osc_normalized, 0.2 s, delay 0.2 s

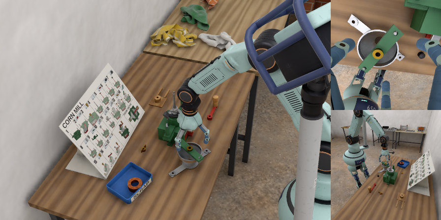R 447 142 931, 3 1 -100, 8 -100 0, 114, tips 0 -65 146, 56 32 147, -56 33 147. Base. Camera -318 901 2075, 56 -48 -67, -68 -73 -6

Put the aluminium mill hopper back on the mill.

[-0.008, 0.007, -0.002, -0.008, 0.002, -0.015, -0.61, 0.000, 0.000, 0.000, 0.000, 0.000, 0.000, 0.000, 0.000, 0.000, 0.000, 0.000, 0.000]
